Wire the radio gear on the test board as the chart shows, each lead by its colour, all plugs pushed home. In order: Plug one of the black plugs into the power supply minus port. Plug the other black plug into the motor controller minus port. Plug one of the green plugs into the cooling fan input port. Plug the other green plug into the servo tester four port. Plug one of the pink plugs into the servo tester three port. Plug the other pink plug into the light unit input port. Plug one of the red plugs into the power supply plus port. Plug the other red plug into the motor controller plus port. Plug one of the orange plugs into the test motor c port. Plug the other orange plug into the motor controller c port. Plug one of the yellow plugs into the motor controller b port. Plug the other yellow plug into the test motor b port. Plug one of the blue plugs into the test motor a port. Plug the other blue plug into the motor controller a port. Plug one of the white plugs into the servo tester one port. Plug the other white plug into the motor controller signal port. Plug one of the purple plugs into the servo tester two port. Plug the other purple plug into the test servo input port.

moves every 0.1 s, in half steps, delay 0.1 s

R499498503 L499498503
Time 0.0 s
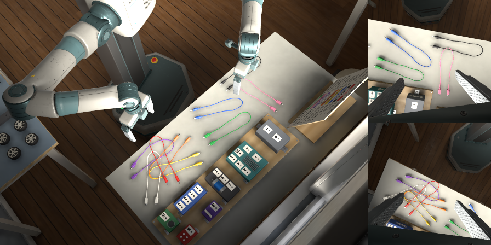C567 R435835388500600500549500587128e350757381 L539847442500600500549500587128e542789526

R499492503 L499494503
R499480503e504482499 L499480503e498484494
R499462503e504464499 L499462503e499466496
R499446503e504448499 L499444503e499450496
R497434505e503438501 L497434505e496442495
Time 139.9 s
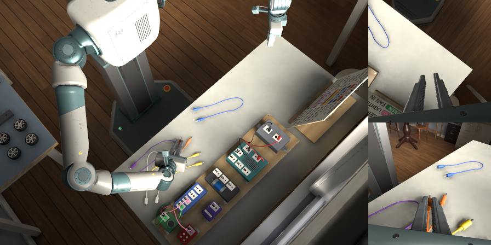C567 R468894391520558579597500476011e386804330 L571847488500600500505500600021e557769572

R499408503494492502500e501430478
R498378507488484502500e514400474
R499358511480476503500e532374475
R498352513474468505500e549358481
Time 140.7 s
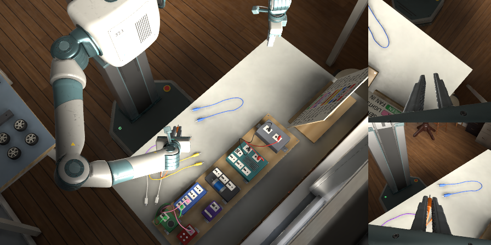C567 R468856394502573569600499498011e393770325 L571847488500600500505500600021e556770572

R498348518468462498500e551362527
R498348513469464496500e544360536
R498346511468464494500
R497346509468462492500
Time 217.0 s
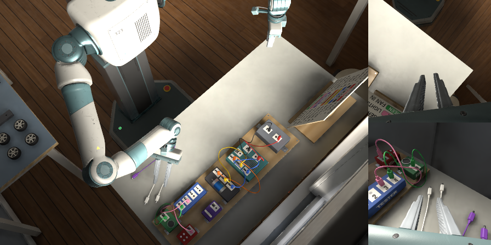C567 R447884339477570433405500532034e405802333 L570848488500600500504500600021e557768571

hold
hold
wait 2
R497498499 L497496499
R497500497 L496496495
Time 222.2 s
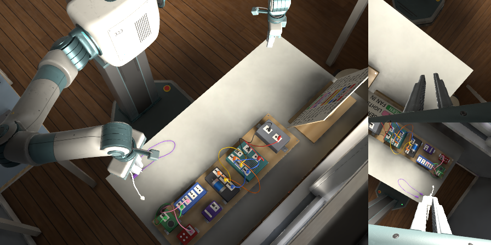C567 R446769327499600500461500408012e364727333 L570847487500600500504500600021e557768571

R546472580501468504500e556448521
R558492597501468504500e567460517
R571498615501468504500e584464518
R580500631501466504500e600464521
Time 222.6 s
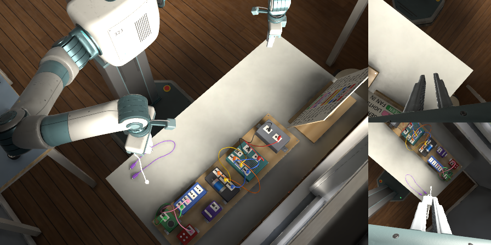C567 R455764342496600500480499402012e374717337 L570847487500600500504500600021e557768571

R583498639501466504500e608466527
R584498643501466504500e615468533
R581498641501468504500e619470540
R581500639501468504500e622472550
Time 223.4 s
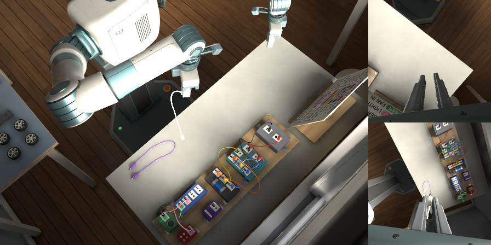C567 R485764389490599498520500402012e412705352 L570847487500600500504500600021e557768571

R575500635501468502500e620492586
R563504618499468503500
R548514598499468503500
R536536581499466503500
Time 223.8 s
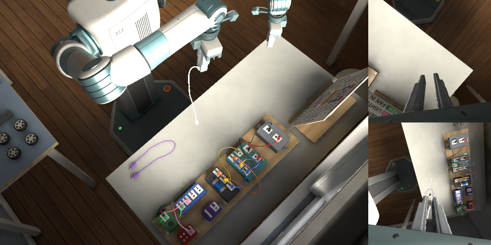C567 R498764411489599495538499408012e432702366 L570848487500600500504500600021e557768571

R531562574499466503500
R531588574499466503500
R530604570497466505500
R519616544492456509500
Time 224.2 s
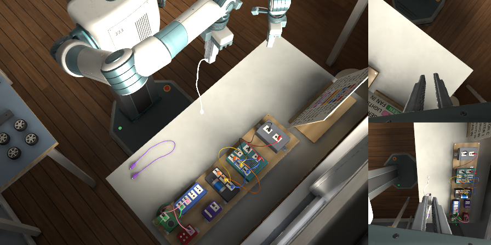C567 R504775424488599491556499417012e445707374 L570847487500600500504500600021e557768570

R506622511486444515500e569564529
R492624477480436517500e555562519
R484622453477432518500e546560512
R480618435473434515500
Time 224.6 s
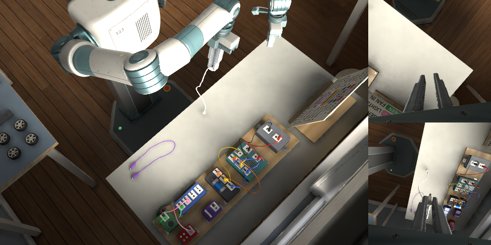C567 R506796426484596478580500440012e457717379 L570848487500600500504500600021e557768570

R476612424473436513500
R475608413472438510500
R472604404473440507500
R469600396474442505500
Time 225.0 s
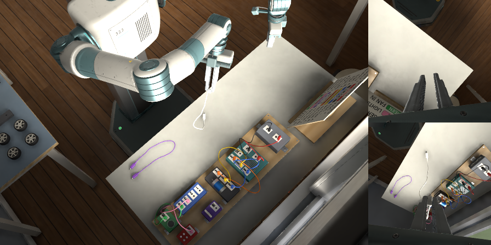C567 R502816412489590457596499474012e461726378 L570848487500600500504500600021e557768570

R469596388475446502500
R467594384477450501500e478550442
R466590381478452499500e469552434
R468588380480456498500
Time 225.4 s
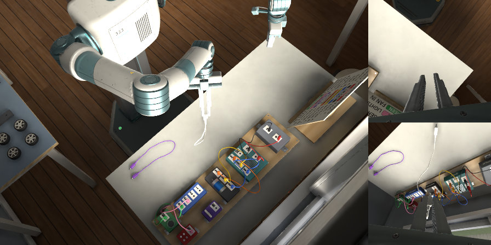C567 R498833393504582443600499506012e459733369 L570848487500600500504500600021e557768570

R469586376482460496500
R470584373484464495500
R471580370486468496500e424578405
R474570365488472496500e395594390
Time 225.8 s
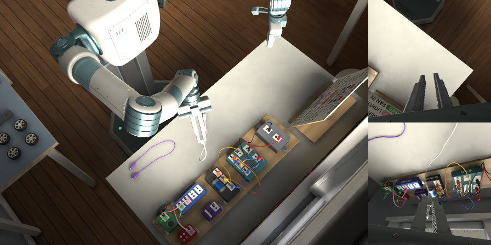C567 R493848371519576438596499529012e452742357 L570848487500600500504500600021e557768571

R475566358488476496500e370606383
R480564353490480495500e362602399
R484566360492484494500e367600418
R489576386494488496500e394600443 Le505498496
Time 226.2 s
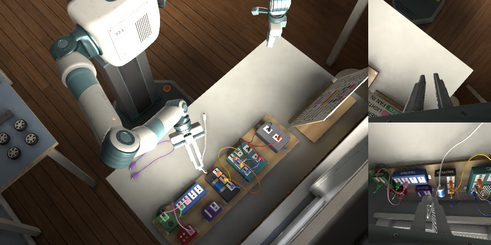C567 R490861348529572437591500542012e432758339 L570848487500600500504500600021e557768571

R491586418495492497500e433594470
R494580451e468572487
R498562475
R499536490
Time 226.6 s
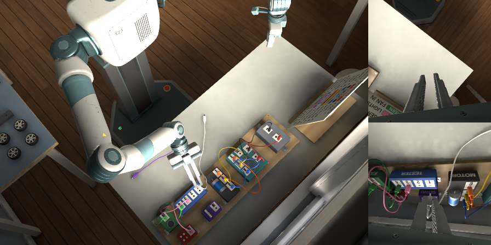C567 R489874334533570437589500546012e418773332 L570848487500600500504500600021e557768571

hold
hold
hold
hold
R498504501
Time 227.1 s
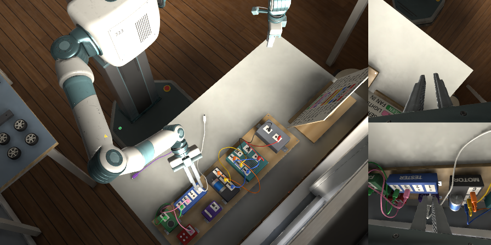C567 R489878333533570436589500546012e418777332 L570847487500600500504500600021e557768571

R498508501
R498512501
R498512501
R496512501
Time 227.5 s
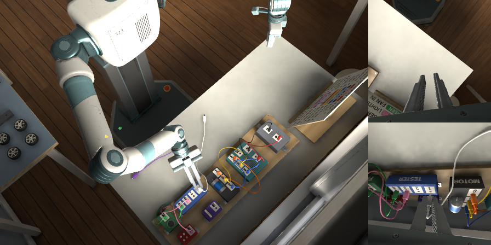C567 R489879333533570436589500546012e418778332 L570848487500600500504500600021e557768571

R498512501
R497512499
R498514501
R498518501
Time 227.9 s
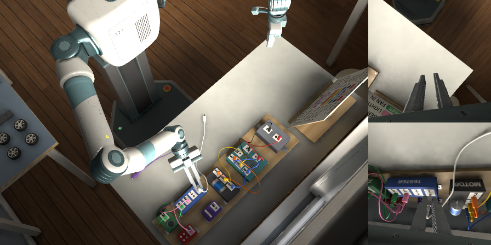C567 R489881334533569436589500546012e419779332 L570847487500600500504500600021e557768571

R498520501
R497522499
R497526499
R497526499
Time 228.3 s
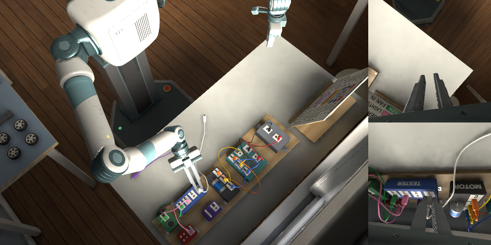C567 R489883334533569435589500546012e419781333 L570848487500600500504500600021e557768570

R497500499502500499500
hold
hold
hold
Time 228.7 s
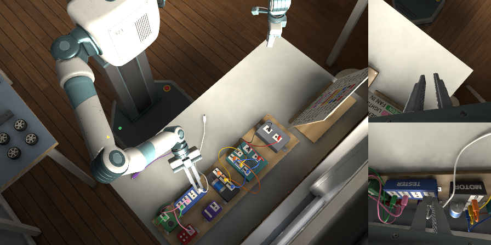C567 R489883334534569436589500546012e419782333 L570848487500600500504500600021e557768570

hold
hold
R498500501503500501500
hold
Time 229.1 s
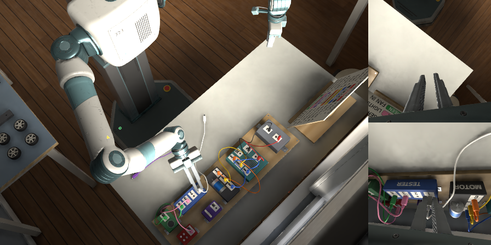C567 R489883334534569436589500546012e419781332 L570847487500600500504500600021e557768571

hold
hold
R498500501500500500510
hold
hold
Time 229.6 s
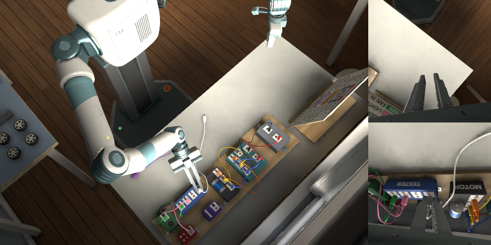C567 R489883334533570436589500546022e419781332 L570848487500600500504500600021e557768571

hold
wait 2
R492486509
R487470519
R477446539
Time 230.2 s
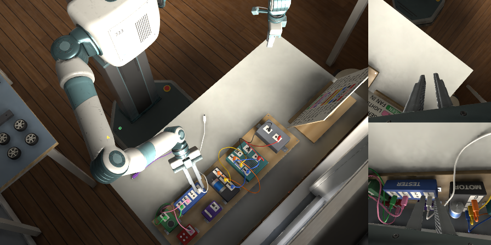C567 R489883334533570436589500546022e419781332 L570848487500600500504500600021e557768571

R470426556503500501512
R474420574518506509500
R484426584535512518500
R497440585550516523500
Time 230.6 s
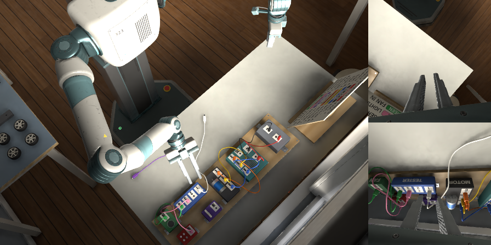C567 R485872342532572438589500546034e418774332 L570847487500600500504500600021e557768571

R505456585560518526500
R511468583566520526500
R514474580570520525500
R516480579571522523500
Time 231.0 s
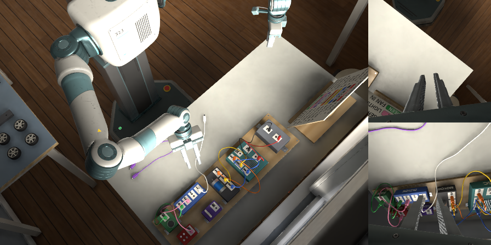C567 R485864356515591461593500536034e419764332 L570848487500600500504500600021e557768571

R518486578572522520500
R519496580572520518500
R520504578573520516500
R517512576572520512500
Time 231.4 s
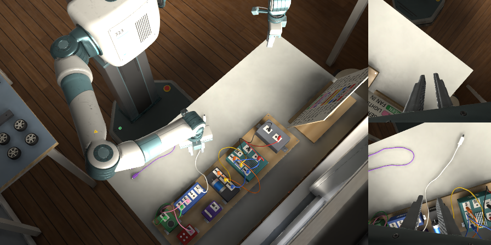C567 R488862370499600500597500524034e418765331 L570848487500600500504500600021e557768571

R517520575571522510500
R515528575570520508500
R515536575572520507500
R515548577571520504500
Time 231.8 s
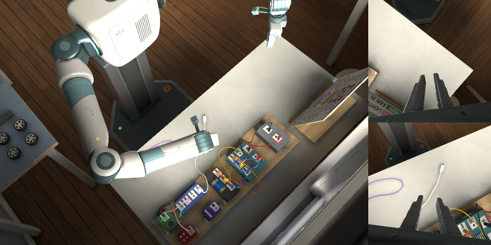C567 R491865383495591541599500513034e416780331 L570848487500600500504500600021e557768571

R516560579566520503500e491632530
R514572578557518500500e500626538
R509578571546514499500
R506570555529510499500
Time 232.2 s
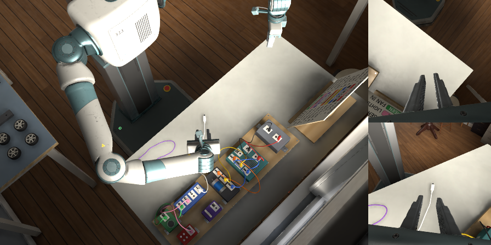C567 R495875396499568573600500501034e415802336 L570848487500600500504500600021e557768571

R502556537516506499500
R500532519
hold
hold
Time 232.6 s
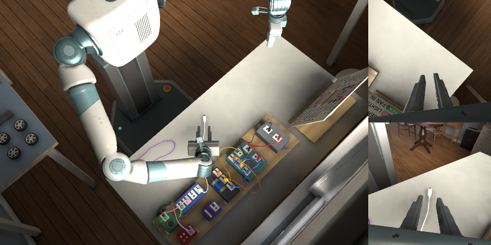C567 R496885403502557582600500497034e415814341 L570848487500600500504500600021e557768571

hold
hold
R497502516500498500492
R499508534
R499516553498498501500
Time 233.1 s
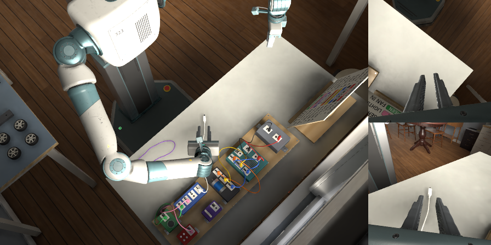C567 R496886404503557582600500497026e415815341 L570848487500600500504500600021e557768571

R500522561498498501500
R500528563
R500530557499498498500
R499528540
